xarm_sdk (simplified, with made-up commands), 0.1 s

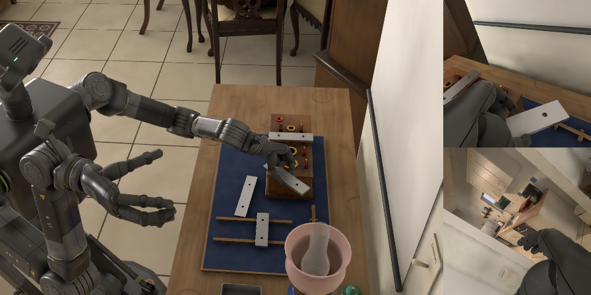R 543 -138 629, 74 67 2, 67 -74 -8, 96, tips 15 -12 123, 21 106 124, 4 106 125, -13 107 122, -28 104 102. L 568 375 165, 44 -16 -88, -34 -94 0, 19, tips 15 -23 124, 15 -69 125, 6 -45 63, -10 -43 56, -22 -42 51. Base. Camera 932 -575 1233, -38 62 -68, 87 48 -5
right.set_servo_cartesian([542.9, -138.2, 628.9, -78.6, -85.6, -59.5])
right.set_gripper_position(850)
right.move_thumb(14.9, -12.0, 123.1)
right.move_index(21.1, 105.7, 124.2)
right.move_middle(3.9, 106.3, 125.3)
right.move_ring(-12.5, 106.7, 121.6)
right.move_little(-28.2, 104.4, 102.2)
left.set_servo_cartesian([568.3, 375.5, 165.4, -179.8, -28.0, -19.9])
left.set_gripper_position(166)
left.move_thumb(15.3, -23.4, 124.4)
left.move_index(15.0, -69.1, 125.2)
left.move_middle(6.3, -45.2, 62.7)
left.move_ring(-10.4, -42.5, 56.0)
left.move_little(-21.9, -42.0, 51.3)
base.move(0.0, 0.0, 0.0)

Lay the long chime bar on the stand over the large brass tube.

right.set_servo_cartesian([542.8, -138.3, 629.0, -78.9, -85.7, -59.2])
left.set_servo_cartesian([556.7, 412.9, 174.2, -179.9, -28.0, -9.4])
left.set_gripper_position(33)
left.move_thumb(16.5, -37.5, 121.3)
left.move_index(16.9, -55.3, 121.5)
left.move_middle(6.4, -44.5, 62.5)
left.move_ring(-10.2, -42.4, 56.1)
left.move_little(-21.5, -41.8, 51.5)
